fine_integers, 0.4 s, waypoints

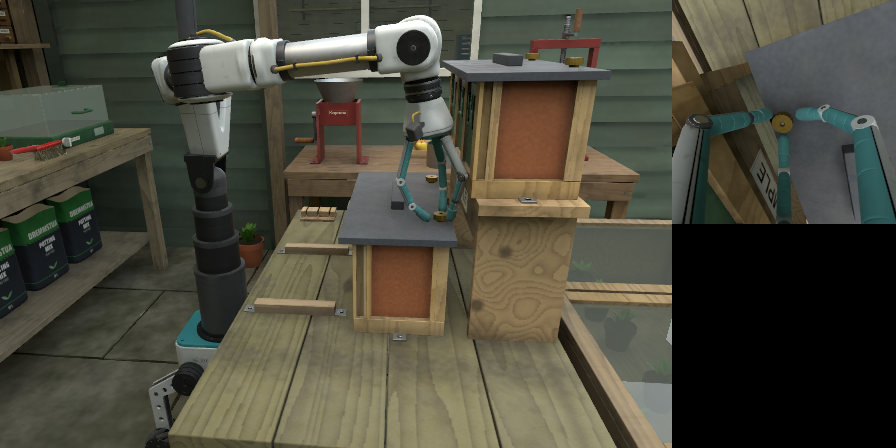R 627 -541 209, 18 4 -98, -66 75 -9, 33, tips 0 -23 200, 20 12 200, -20 12 199. Base. Camera 525 -1364 500, -10 93 -36, 100 9 -2
62726,-54065,20851,-10526,27665,-416,3343,0,-2314,19969,2007,1161,19954,-1993,1151,19920,0,0,0

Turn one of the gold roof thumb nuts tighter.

62881,-54053,20574,-10507,27597,-473,3233,0,-2175,19972,1897,1101,19951,-1911,1106,19924,10,-4,2
